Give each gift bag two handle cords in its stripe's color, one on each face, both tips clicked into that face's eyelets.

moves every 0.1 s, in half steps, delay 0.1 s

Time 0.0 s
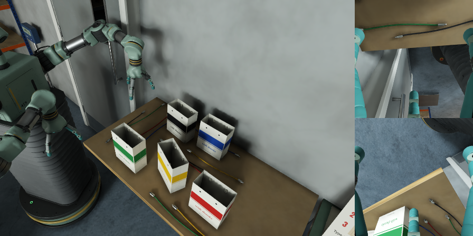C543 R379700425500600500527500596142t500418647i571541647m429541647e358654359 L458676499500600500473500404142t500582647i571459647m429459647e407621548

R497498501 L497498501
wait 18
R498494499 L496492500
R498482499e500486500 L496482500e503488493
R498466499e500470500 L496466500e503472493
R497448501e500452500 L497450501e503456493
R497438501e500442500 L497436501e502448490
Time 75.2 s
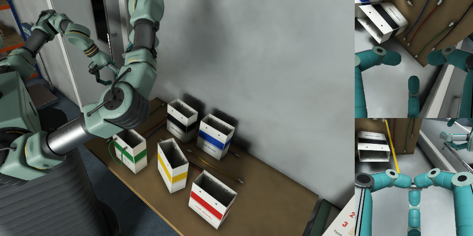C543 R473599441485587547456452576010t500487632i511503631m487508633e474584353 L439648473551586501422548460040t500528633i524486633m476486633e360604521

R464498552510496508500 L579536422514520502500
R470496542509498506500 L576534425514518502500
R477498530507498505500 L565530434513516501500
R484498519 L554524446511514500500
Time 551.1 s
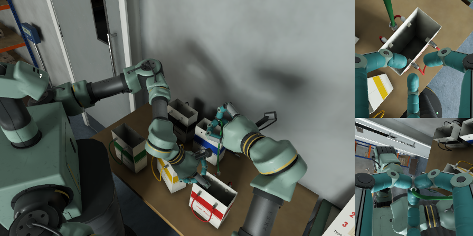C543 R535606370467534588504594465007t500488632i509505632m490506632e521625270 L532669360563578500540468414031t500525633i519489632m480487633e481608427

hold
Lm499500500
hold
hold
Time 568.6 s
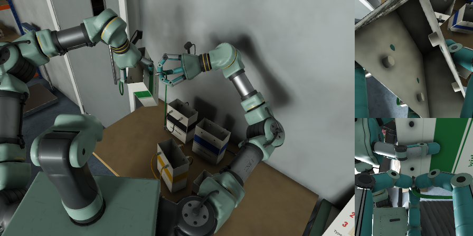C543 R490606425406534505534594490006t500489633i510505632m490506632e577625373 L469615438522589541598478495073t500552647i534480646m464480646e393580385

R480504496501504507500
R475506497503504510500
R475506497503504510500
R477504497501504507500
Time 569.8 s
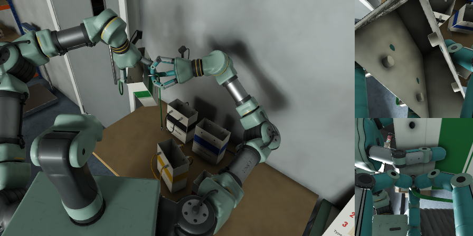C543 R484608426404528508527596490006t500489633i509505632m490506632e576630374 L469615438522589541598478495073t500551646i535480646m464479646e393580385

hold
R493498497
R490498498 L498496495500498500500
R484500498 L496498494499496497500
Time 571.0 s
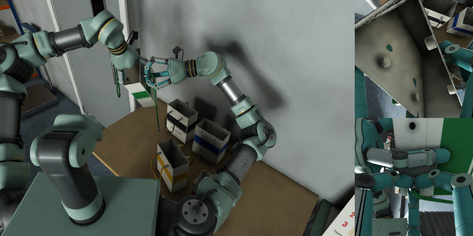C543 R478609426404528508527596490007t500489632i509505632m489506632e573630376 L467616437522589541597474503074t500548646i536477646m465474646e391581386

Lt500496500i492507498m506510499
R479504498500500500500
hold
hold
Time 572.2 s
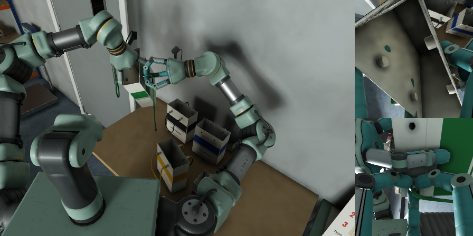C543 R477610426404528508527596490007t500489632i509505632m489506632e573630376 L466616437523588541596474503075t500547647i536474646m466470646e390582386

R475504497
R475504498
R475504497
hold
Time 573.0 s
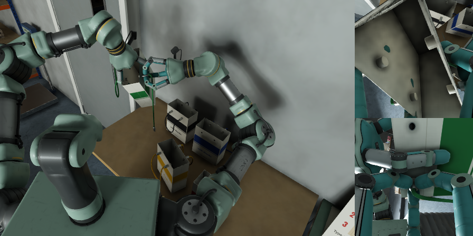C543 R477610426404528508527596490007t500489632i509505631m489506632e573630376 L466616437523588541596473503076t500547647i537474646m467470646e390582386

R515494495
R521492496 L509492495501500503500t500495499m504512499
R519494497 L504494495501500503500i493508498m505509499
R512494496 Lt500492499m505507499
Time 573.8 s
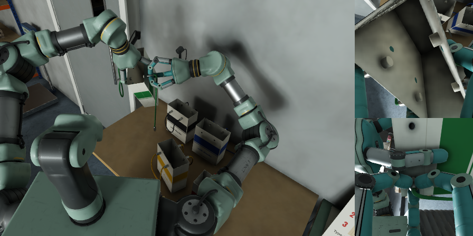C543 R481609426404528508527596490006t500489632i509505632m489506632e575630375 L468615437521589541597476501073t500552646i533478645m466476646e393580385

hold
hold
Rt500509493i487493490m513493490 Li498506499
Rt500501500i499500500m501500500
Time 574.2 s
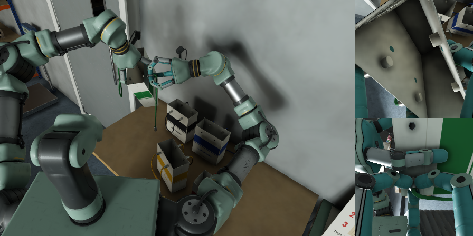C543 R481609426404528508527596490006t500489632i509505632m489506632e575630375 L468615437521589541597476501072t500552646i533478645m467476646e393580385

Rt500498500i501501500m499501500
Rt500497500i502501500m498501500
R499496497t500496499i503502499m497502499
Rt500492499i508504499m493504499
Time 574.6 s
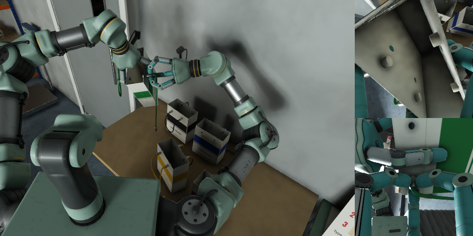C543 R482609426404528508527596490011t500486633i511506633m487507633e575630375 L468615437521589541597476501072t500551646i534479645m468476646e393580385

Rt500485501i514508500m487508500 Lt500485499i493509498m508505499
Rt500485501i514509501m487508501
hold
Rt500495499 Lt500488499
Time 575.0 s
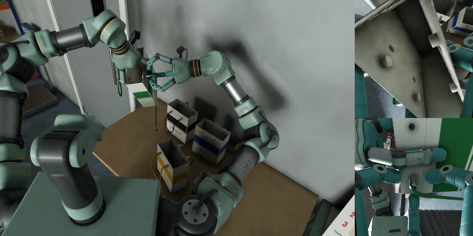C543 R482609426404528508527596490041t500471633i524514633m475514633e575630375 L468615437521589541597476501070t500549647i534479645m470475645e393580385

hold
hold
hold
R501496496
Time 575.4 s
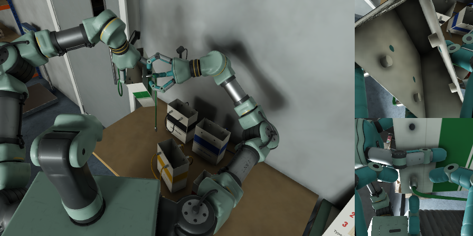C543 R482609426404528508527596490048t500468632i527516633m472516633e575630375 L468615437521589541597476501070t500549647i535479645m470475645e393580385

R510496496
R527494496498502499500
R541504495491504494500 L499496497502502501500
R548522493482508486500
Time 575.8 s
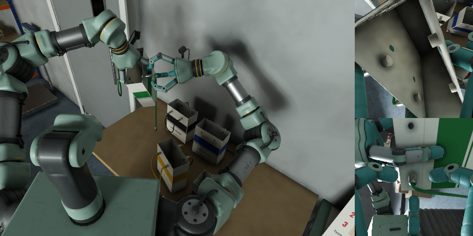C543 R485608426404528508527596489048t500468632i527516633m472516633e576630374 L468615437521589541597476501070t500549647i535479645m470475645e393580385

R545550490466514478500 L500496500502504501500m504506499
R539580490453524468500 L500494500501506503500
R532604489442534462500 L499494502501508503500
R526616489438540456500 L498494499503508503500
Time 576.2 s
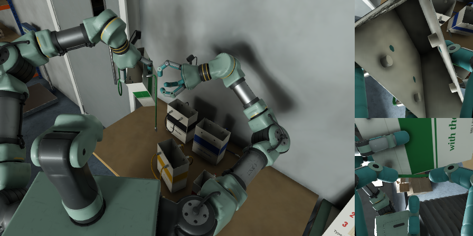C543 R493619425410543510537586466048t500468632i527516633m472516633e581628369 L468615438522589541597477498069t500549647i534479645m470476645e393580385

R518622488440546456500 L498496499
R507626488443552455500 L496496499502504501500
R496628488448556458500t500501501
R486626488453558457500t500506499i493496497m507496497
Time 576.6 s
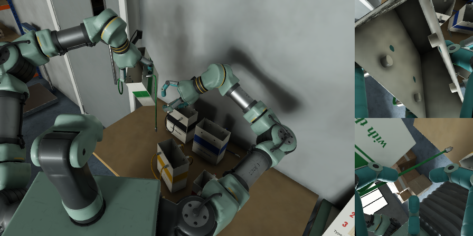C543 R497641423428568513541557429048t500468632i527516633m472516633e583626366 L469615438522588541598479495069t500549647i534479645m470476645e393580385

R483614489461554463500t500503500i498498499m502499499
R482592491470548468500t500504498i494496497m506496497
R488564493480536479500t500501501i501500501m500500501
R491536494490520487500
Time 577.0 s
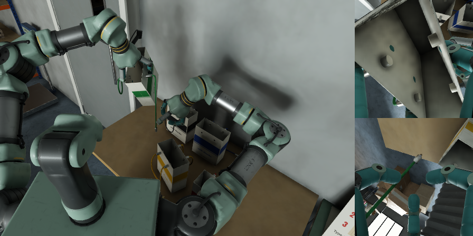C543 R495661422448584514524531408038t500472631i523513631m477513631e580625370 L468615438522588541597478494069t500549647i534479645m470476645e393580385

R496514494496508494500 L500496496
hold
R499498497
hold
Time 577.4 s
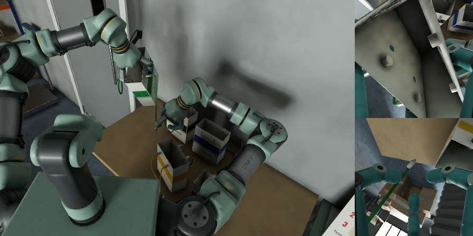C543 R495664421453587515520527406039t500472633i524514632m476514632e578625371 L469614438522588541597478494069t500549647i534479645m470476645e393580385

hold
hold
R494502498500502500500
R489508500
R480520503501502496500
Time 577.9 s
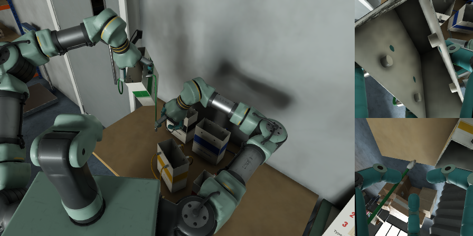C543 R495665422453587515520527406039t500472633i524514632m476514632e578625372 L469614438522588541597478494069t500549647i534479645m470476645e393580385

R474530507502502494500t500504500i497498500m503498500
R468538509502502494500t500505500i496498500m504498500
R466540510502502494500i496498500m504498500
R468538509502502494500t500503500i496498500m504498500
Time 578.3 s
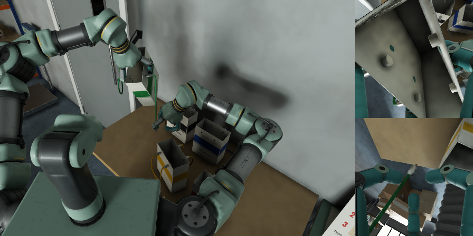C543 R491670423455588516519527406034t500476633i522513632m478512632e575627374 L469614438522588541598478494069t500549647i534479645m470476645e393580385

R472532506502502494500t500503500i496498500m504498500
R481522503t500503500i496498500m504498500
R487512501t500503500i496498500m504498500
Rt500504500i496498500m504497500
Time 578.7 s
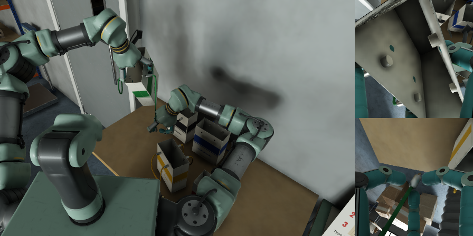C543 R486676425458589517519527406025t500479633i518510632m483510632e571630378 L469615438522588541597478494069t500549647i534479645m470476645e393580385

Rt500504500i496498500m504497500
Rt500504500i496497500m504497500
Rt500504500i496497500m504498500
Rt500505500i496497500m504498500
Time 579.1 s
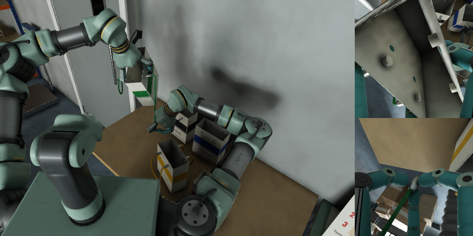C543 R486677425458589517519528406015t500484633i513508632m487507633e571630378 L469614438522588541597478494069t500549647i534479645m470476645e393580385

Rt500505500i496498500m504498500
Rt500503497i496498497m504498497
Rt500509492i487493489m513492489
Rt500515487i480488480m520488480
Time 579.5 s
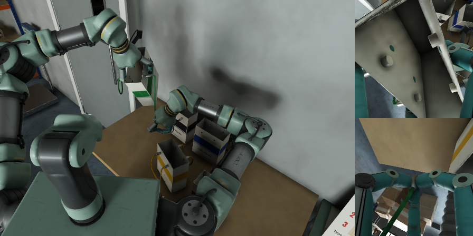C543 R486677425458589517519527406009t500487634i511506633m490506633e571630378 L469614438522588541598478494069t500549647i534479645m470476645e393580385

Rt500516487i479488479m521487479
Rt500515488
hold
hold
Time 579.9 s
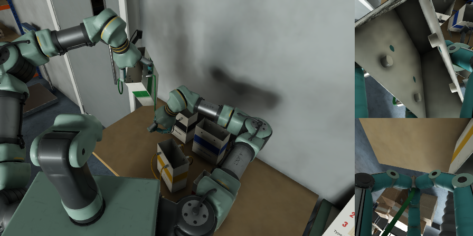C543 R486677425458589517519527406007t500488631i510506632m491506632e571630378 L469614438522588541597478494069t500549647i534479645m470476645e393580385

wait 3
R501496498
hold
hold
R499498497
hold
R499496497
R508490497502496501500
R520480497506488502500
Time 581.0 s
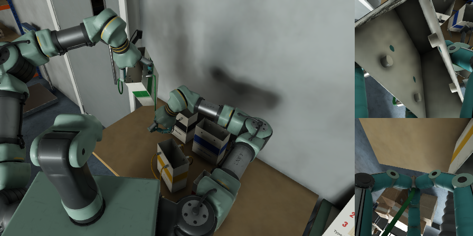C543 R486677425458589517519527406007t500488631i510506632m491506632e571630378 L469614438522588541597478494069t500549647i534479645m470476645e393580385

R548462500514476508500
R571442500521464513500
R589424503530454516500
R591410504540446518500
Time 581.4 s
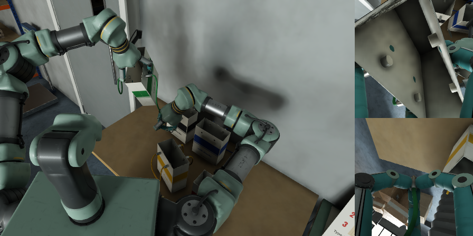C543 R493672426453586518529534410007t500488631i510506632m491506632e577629373 L468614438522588541597478494069t500549647i534479645m470476645e393580385

R576400509548440519500
R554392515555434520500t500517487i478487479m522487479
R529386520563432519500
R511384526571432518500
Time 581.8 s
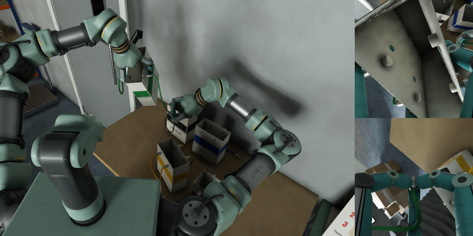C543 R507655427437575520550559436007t500488631i510506632m491506632e587628363 L469614438522588541598479494069t500549647i534479645m470476645e393580385

R500382526577434518500
R498382527579438517500
R493384523581444518500
R488388523582450516500
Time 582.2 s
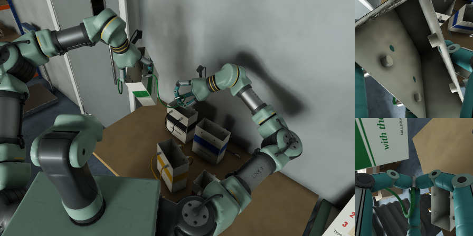C543 R508635432421558520557581489007t500488632i510506632m491506632e586627363 L468615438522588541597478495069t500549647i534479645m470476645e393580385

R474398522576458513500
R459408520569466511500
R446418517561472509500
R439424517557476508500
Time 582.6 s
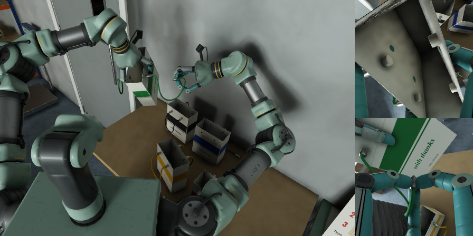C543 R505616437411542521546578541007t500488632i510506632m491506632e582626368 L469614438522588541598479494069t500549647i534479645m470476645e393580385

R436430515553480506500
R439436512547484506500
R451450508537488504500
R465462506528492505500
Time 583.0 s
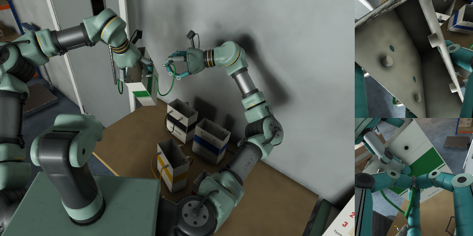C543 R494604440407531520536562570007t500488632i510506632m491506632e575624374 L469614438522588541597478495069t500549647i534479645m470476645e393580385

R480478503516496502500
R489488500508498501500
hold
hold
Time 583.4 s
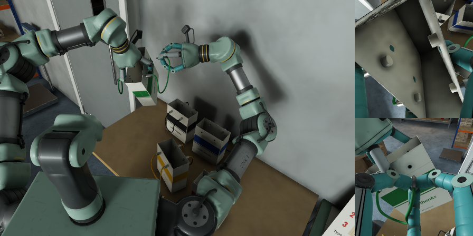C543 R490599441406527521532553578007t500488632i510506632m491506632e572623377 L469614438522588541597478494069t500549647i534479645m470476645e393580385

Lt500488498i492507499m504507499
hold
hold
hold
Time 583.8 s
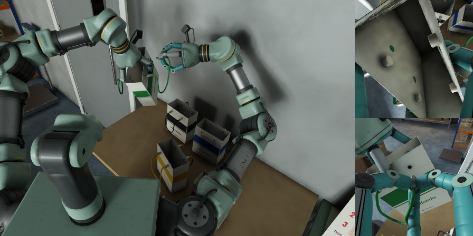C543 R490599441406527520532553579007t500488632i510506632m491506632e571623377 L469614438522588541597478494069t500549647i534479645m470476645e393580385

hold
R493498495500498500500
R489498496499496502500
R480500496499492504500
R473500498498488506500
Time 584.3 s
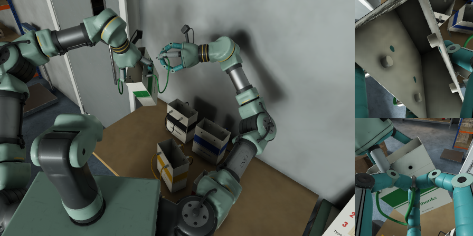C543 R489599441405526519531553579007t500488632i510506632m491506632e571623377 L469614438522588541597478494069t500549647i534479646m470476645e393580385

R470502499498486506500
R473502498498486506500 Lt500489498i493508498m505505499
R477502497499490504500
R484500498499494502500
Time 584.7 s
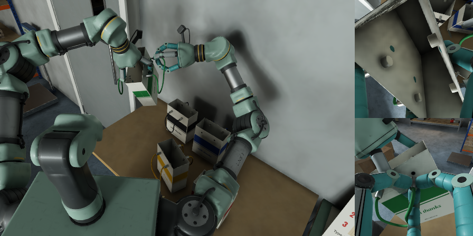C543 R485600441403523511523555580007t500488632i510506632m491506632e567624380 L469614438522588541597478495069t500549646i534479645m470476645e393580385

R486500497
R488500497
R488500497
hold
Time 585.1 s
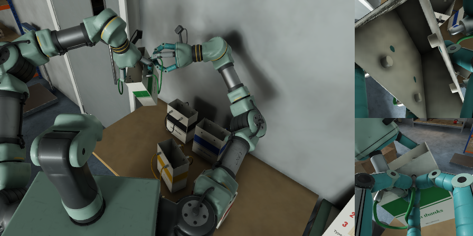C543 R483600441403523509521556580007t500488632i510506632m491506632e565625382 L469614438522588541597478494069t500549646i533479645m470476645e393580385

R493498497
hold
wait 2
R493498495 Lt500488499i494509498
R491498496 L497496497501504503500
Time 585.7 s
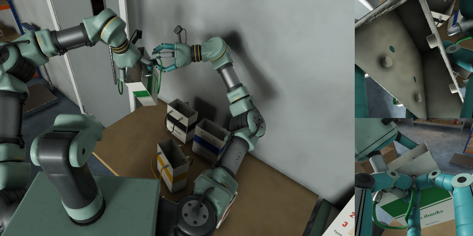C543 R482601441403523510521556580007t500488632i510506632m491506632e565625382 L469614438522588541597478495069t500549646i533479645m470476645e393580385

R484500498 L496496499503508503500
R479502498 L496496500502510505500
R475504498 L495496502504512506500
R470504499 L497496503503514508500i494512498m506505499
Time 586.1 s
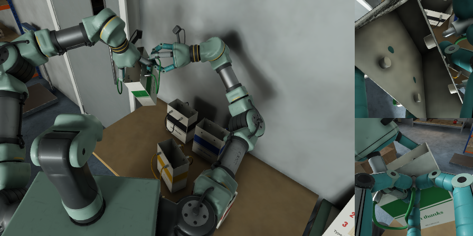C543 R481601442403523510521556580007t500488632i510506632m491506632e564625382 L468614439522588541598480491069t500547646i533477645m469475645e393580385

R468504498 L497494503505516509500
R467504497 L500494500503516508500
R465504495 L501494498504512506500m508507498
R467504495 L503494497502510505500
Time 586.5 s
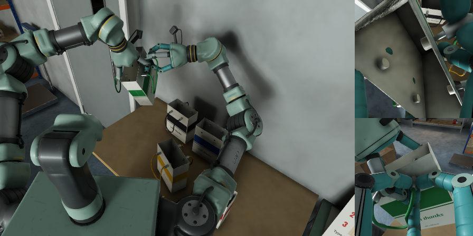C543 R478601442403523510521556580007t500488631i510506632m491506632e563625383 L467614440522588541597483483069t500546646i532475646m468474645e392580385

R472504495
Li495517497m509507498
L509494493
Lt500493499i492513497m507513499
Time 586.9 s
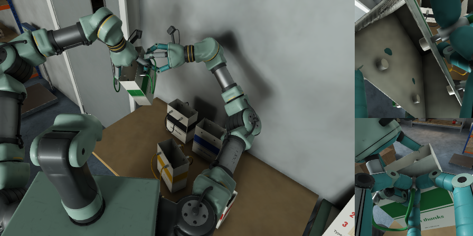C543 R476602443403523511522555580007t500489631i510506632m491506632e562626384 L466615440523588541597484482070t500545646i532473646m468473645e391581385

hold
hold
Lm509511498
hold
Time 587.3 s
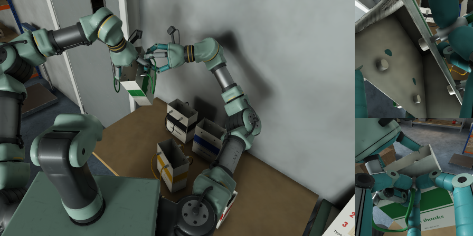C543 R476602443403523511522555580007t500489631i510506632m491506632e562626384 L466615440523588541597483482070t500545646i531472645m467474645e391581385

hold
Li494515497
hold
hold
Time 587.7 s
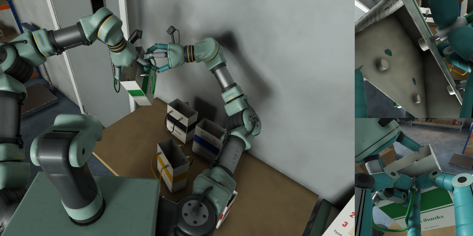C543 R476602443403523511522555580007t500489631i510506632m491506632e562626384 L466615440523588541597484482070t500545646i531473645m467474645e391581385

R479504494 Li494516497m510510498
R477504493
R474504494
R473504493 Li493514497m508512499
R473504493
hold
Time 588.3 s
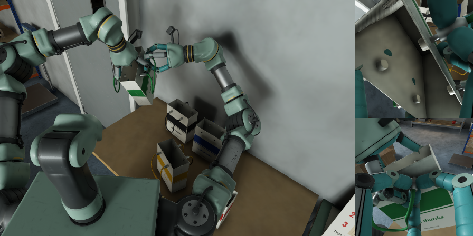C543 R476602443403523511522555580007t500489631i510506632m491507632e561626384 L466615440523588541597483482070t500545646i531472645m467474645e391581385

R480504492
R486502492 L512492492503502503500
R495500491 L512492492501500503500
R506498491 L513492490501498503500
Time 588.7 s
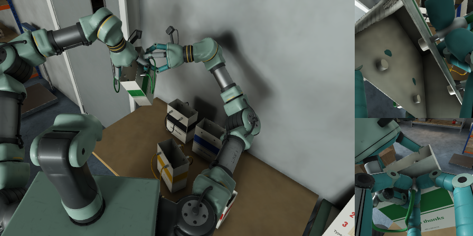C543 R476602443403523511522555580007t500489631i510506632m491507632e561626384 L466615440523588541597483482070t500545646i530472645m466474645e391581385

R515496489 L510494491499498502500
R522494489 L508494490500496500500
R521492491 Li493511498m508510499
R516492493t500515489i479487480m520487480 L500496494500496500500i492508498m506508499
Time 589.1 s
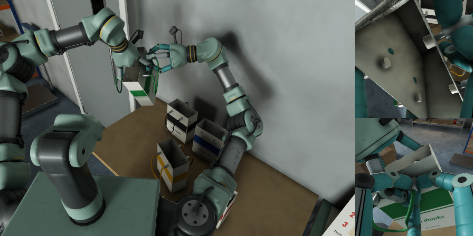C543 R479601442403523510521556580007t500489631i510506632m491506632e563625383 L468614439522588541597483485068t500548646i531477645m468477646e393580385

R510494496t500512493i483490486m516489486
Rt500514491i481489483m518488483
Rt500515489i479487480m520487481
Rt500517487i477486477m522486478 Li493504498m505507499
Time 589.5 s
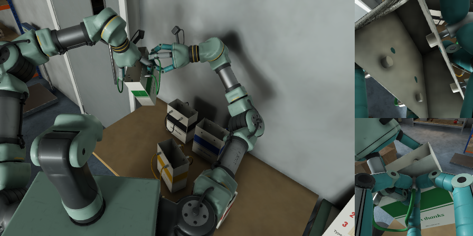C543 R480601441403523509521556580006t500489632i510506633m491506633e564625382 L468614439521588542598483486068t500549647i531479645m468478646e394580385

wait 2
Rt500509492i486491485m514491486
Rt500492498i503501495m496501496
Rt500481501i516509500m483509500 L494498498i494503499m504508499
Rt500479502i519511501m480511501
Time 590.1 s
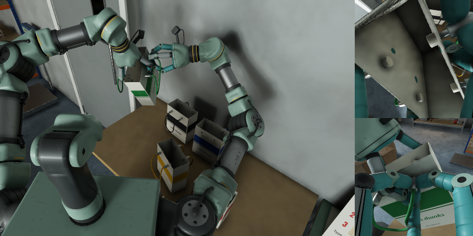C543 R480601441403523509521556580007t500487631i510506631m491506632e564625382 L468614439521588542598483485067t500550647i530479644m468478646e394579385

Ri517510502
Rt500495501i507504501m493504501
hold
Rt500501499
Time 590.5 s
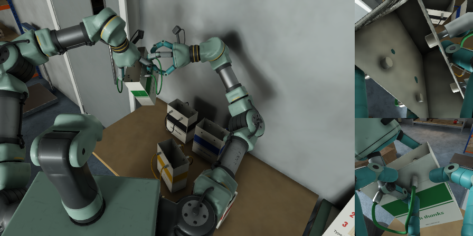C543 R481601442403523509521556580049t500467633i528516632m472516633e564625382 L468614439521588542598483486067t500549646i530478644m468478646e393580385

Rt500501499
hold
R500496496
R504496495
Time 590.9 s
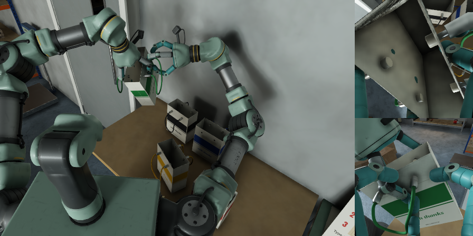C543 R481601442403523510521556580048t500468632i528516633m472516633e564625382 L468614439521588542598483486067t500549646i530478644m468478646e393580385

R520494493
R537492489e518490488 L493498497e499514508
R557494482504500495500 L481502499498500499500e490516509
R566502475509500489500 L470510499496498499500t500488498i495503499m504509498
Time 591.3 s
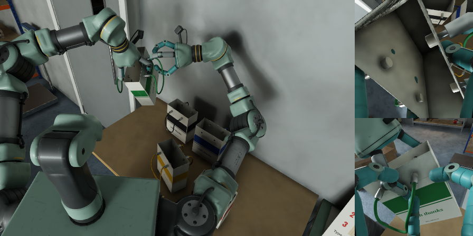C543 R484600441403523509521556580048t500468632i528516633m472516633e566625381 L468614439521588542598483486067t500549646i530478644m468478646e393580385

R563522461519502473500 L461532495493490497500
R554544446530502458500 L457558489488482497500
R548568429544500440500 L461590478480472496500
R548586418551498428500 L471614471474464496500
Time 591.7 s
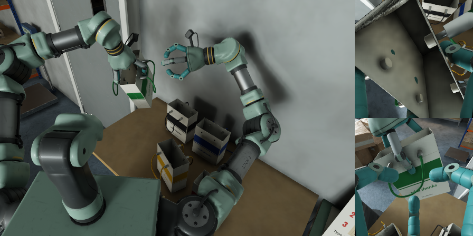C543 R495604436407534513528544585048t500468632i528516633m472516633e575622374 L462619439521590539598481491067t500548646i529477644m467478645e388584386

R551596411554494418500 L479630466471458497500
R552602409551492415500t500503500i496498500m504498500 L484638465471454497500
R552602409548488412500t500502501i496498499m504498499 L484640464470452499500
R548600412544486412500t500508497i489493494m511493494 L484642464470452501500
